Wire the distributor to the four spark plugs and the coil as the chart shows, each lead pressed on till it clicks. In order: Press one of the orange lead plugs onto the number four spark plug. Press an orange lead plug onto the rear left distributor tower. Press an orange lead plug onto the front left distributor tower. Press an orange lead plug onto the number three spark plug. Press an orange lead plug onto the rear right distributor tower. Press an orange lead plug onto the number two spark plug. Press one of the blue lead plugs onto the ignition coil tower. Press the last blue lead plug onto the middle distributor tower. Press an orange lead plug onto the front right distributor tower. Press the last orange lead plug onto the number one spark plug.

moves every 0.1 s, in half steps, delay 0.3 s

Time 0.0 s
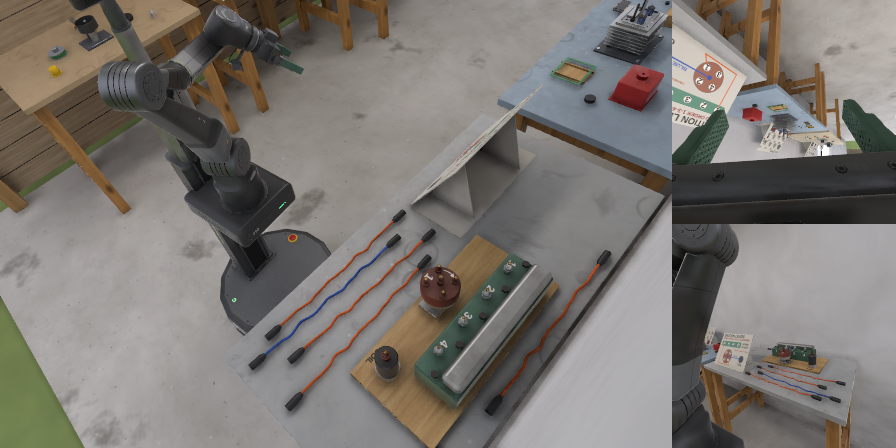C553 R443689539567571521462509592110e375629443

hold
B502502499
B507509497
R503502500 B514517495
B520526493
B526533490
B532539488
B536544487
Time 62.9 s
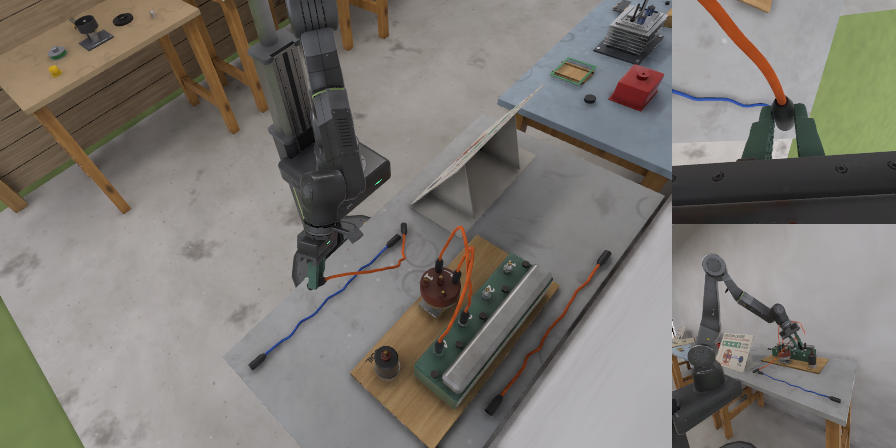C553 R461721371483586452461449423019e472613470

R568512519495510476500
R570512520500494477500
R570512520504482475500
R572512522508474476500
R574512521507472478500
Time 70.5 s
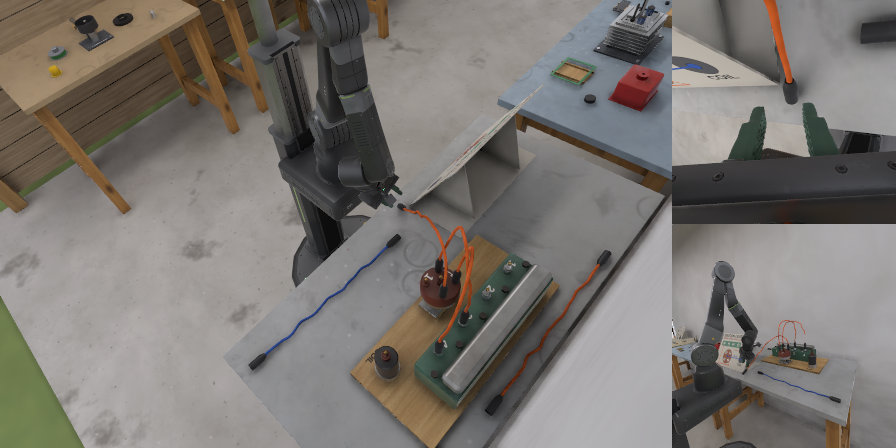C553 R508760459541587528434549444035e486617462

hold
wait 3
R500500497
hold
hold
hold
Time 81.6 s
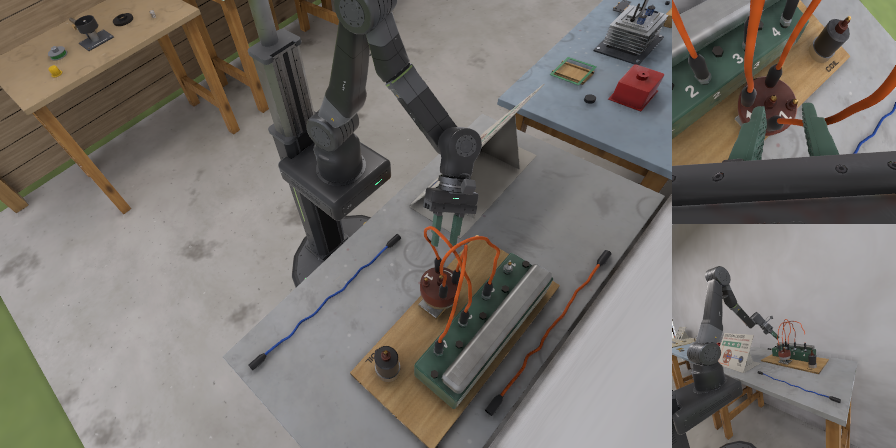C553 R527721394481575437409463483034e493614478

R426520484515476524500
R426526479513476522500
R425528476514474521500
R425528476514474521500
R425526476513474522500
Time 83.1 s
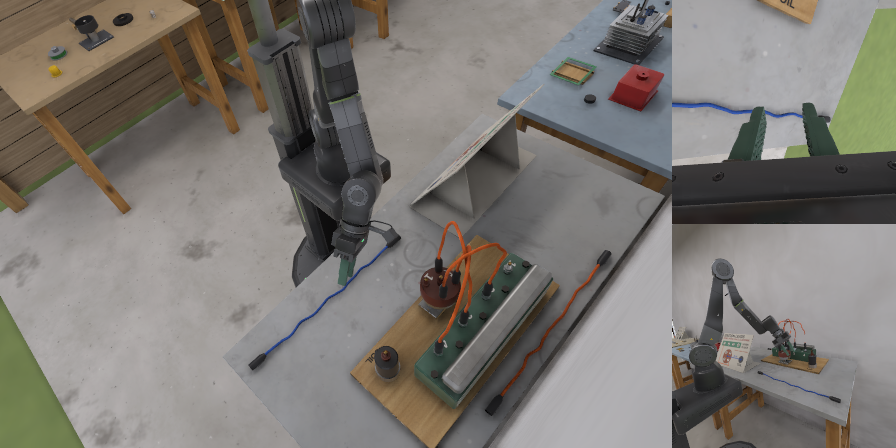C553 R468738379472584454478447418035e477617459

R429526471513474522500
R430528470513474522500
R434530465513474522500
R435530463512474521500
R433530462512474521500
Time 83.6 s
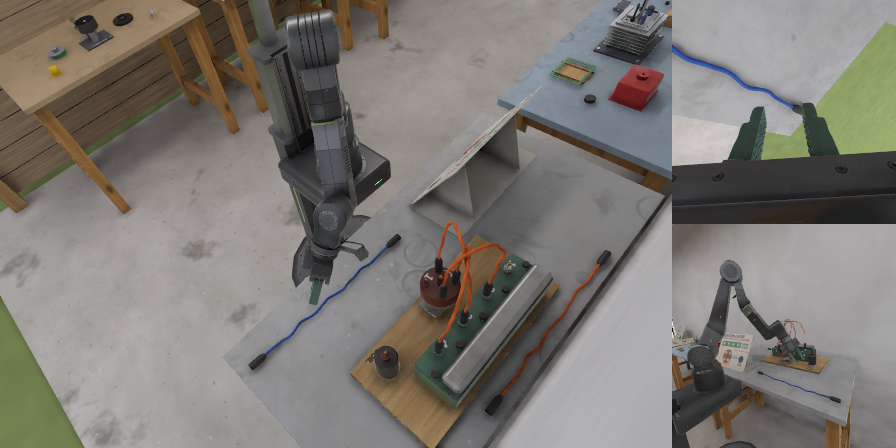C553 R446746370466583457513459410035e469623446

R433530462512474524500
R436530462512474524500
R438530463513474522500
R439532464513474522500
R445534466512474521500
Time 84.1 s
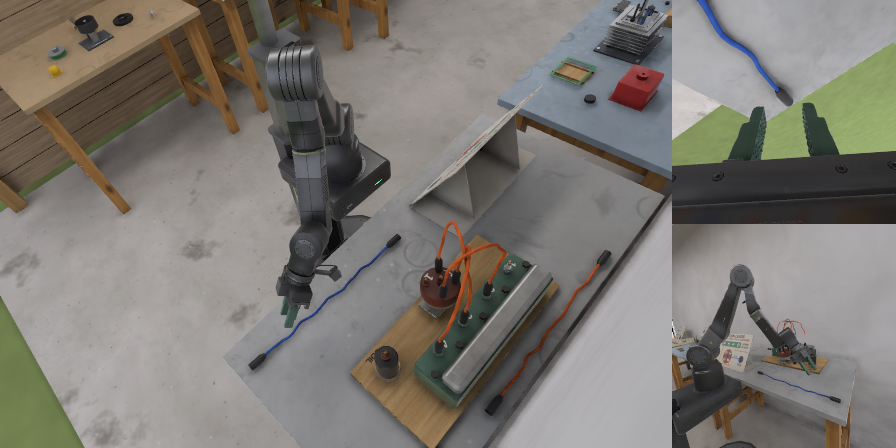C553 R430754360459581458540474412035e459632433

R458534473511476518500
R470532480510480517500
R483526490506486512500
R492518494504492508500
R498508499502496504500
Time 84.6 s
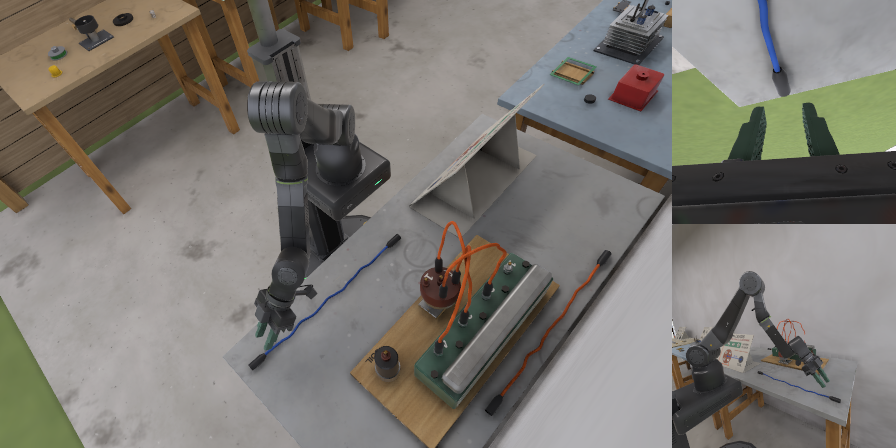C553 R416763351454578457563495423035e450642423

hold
hold
hold
hold
hold
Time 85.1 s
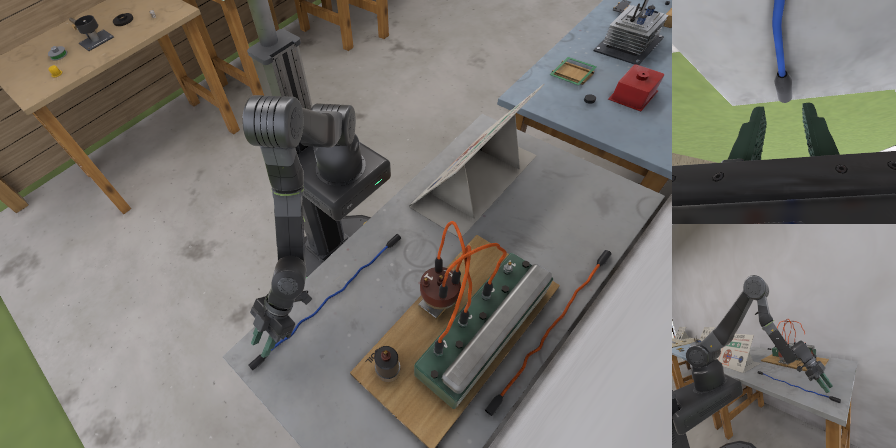C553 R414766350453577457568500426035e448644422

hold
R503500502
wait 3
R495510496
R490522490
R485532486
R484536485
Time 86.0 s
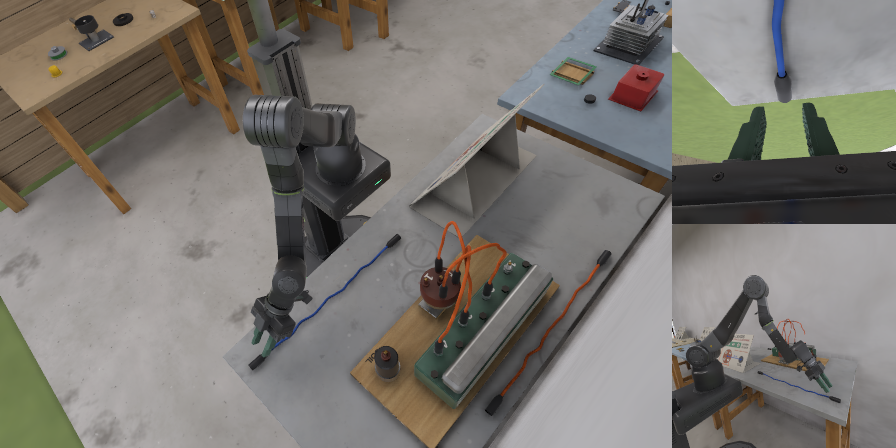C553 R414767350453577457568500426035e448644421

R484532485
R487528488
R490522493
R494514495
R496506499
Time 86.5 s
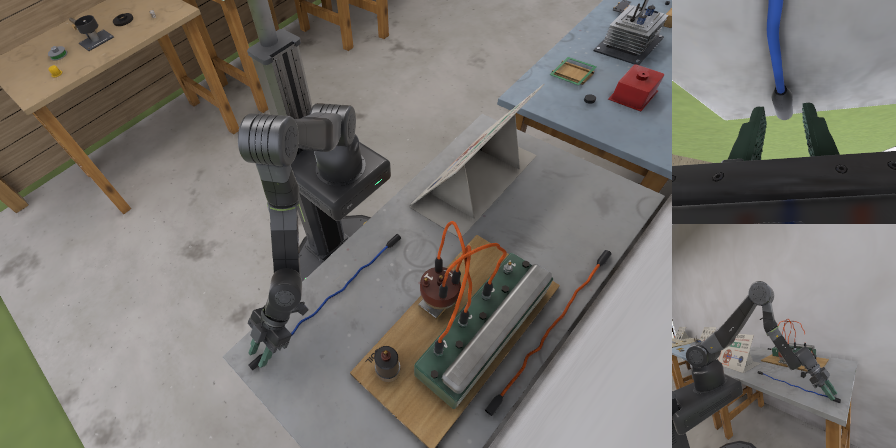C553 R410776346453577457568500426035e444652415

hold
R502500501
R502500501498500499465
R502500501
hold
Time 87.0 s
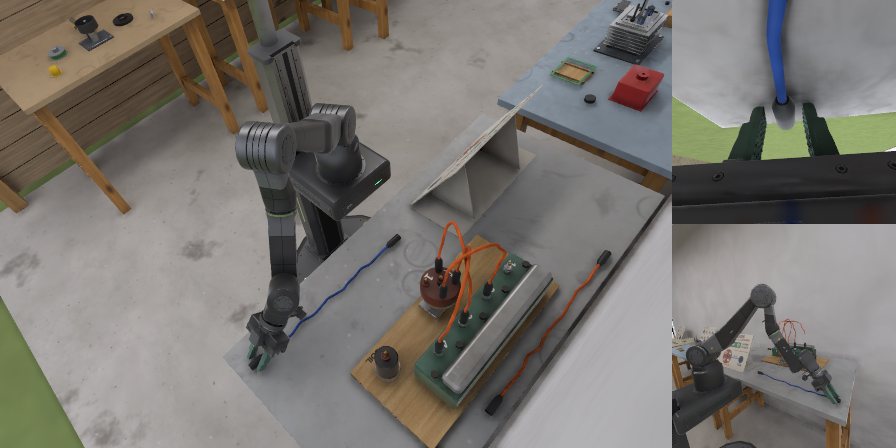C553 R408778345453577457568500426035e443654414

hold
hold
hold
hold
hold
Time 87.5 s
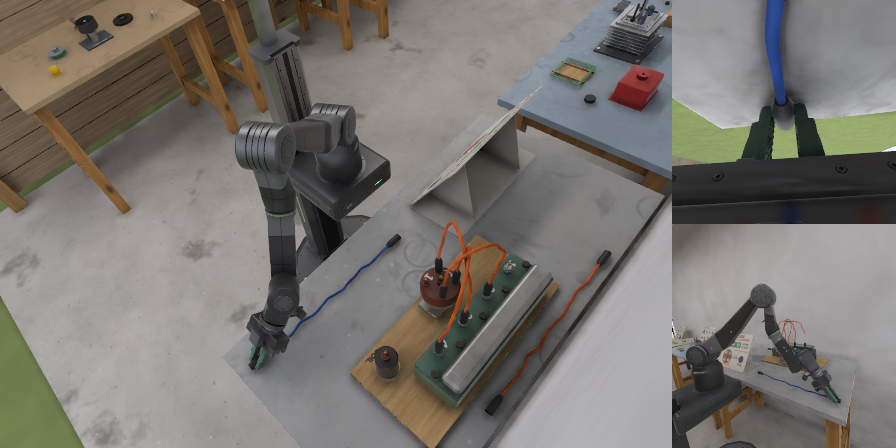C553 R408778345453577456568499426019e442654415

R502492501
R502484501500502497500
R508474503499508494500
R514468505498512489500
R522466507498518483500
R531470509497522480500
R544474508497526478500
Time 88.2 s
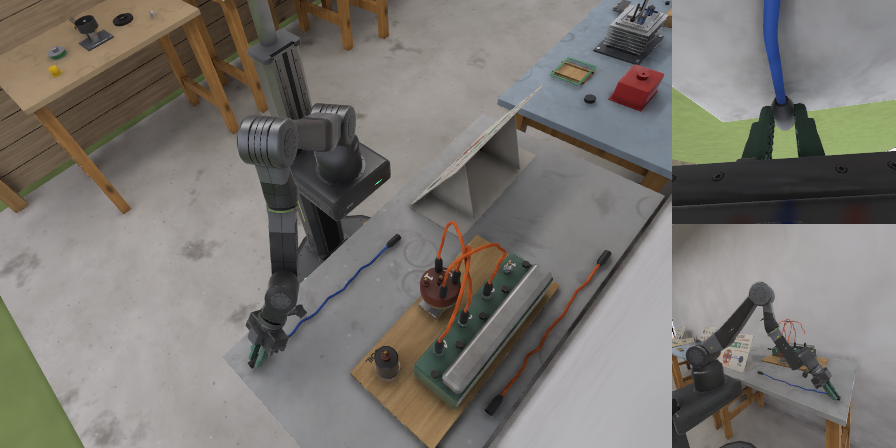C553 R410772345455579458564496423019e446650417

R550480510497526478500
R553484510498526476500
R553484510497528475500
R554482511497528475500
R554482511497526475500
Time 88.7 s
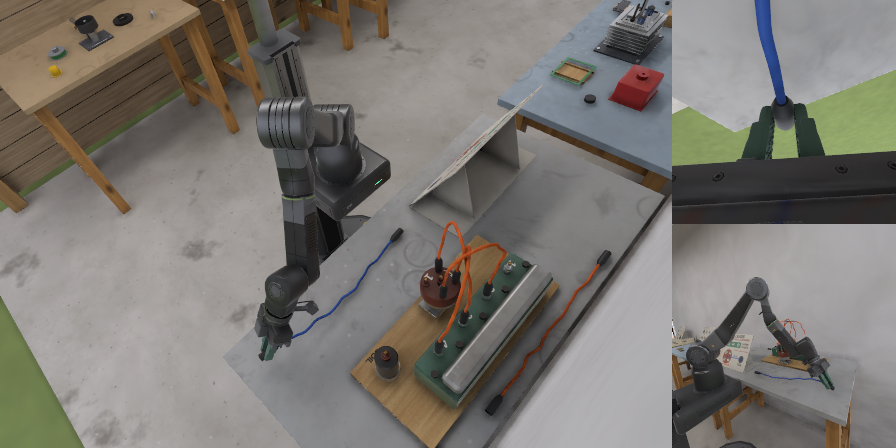C553 R421766347464586465542482411019e457643421

R551480509497526475500
R550478507497526475500
R544472505497526475500
R539466505497526475500
R535460504497528475500
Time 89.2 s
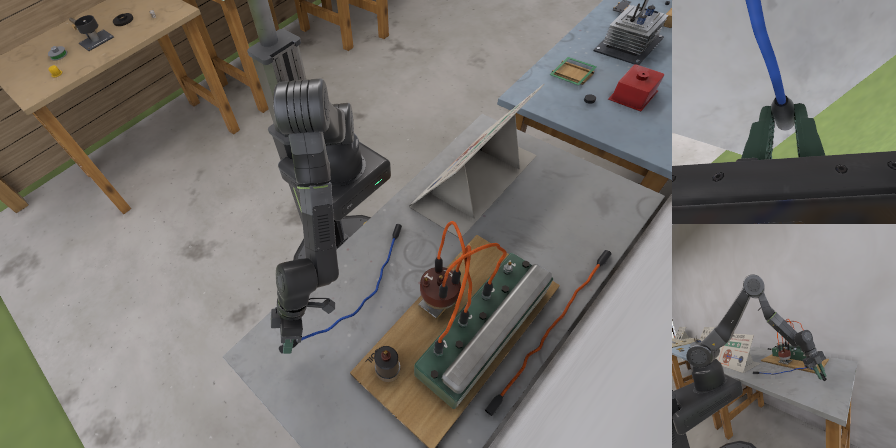C553 R435760349476592469513471405019e465638426

R534458501498526473500
R535460497498526473500
R538466493497526475500
R544474488497526475500
R546480485497526475500
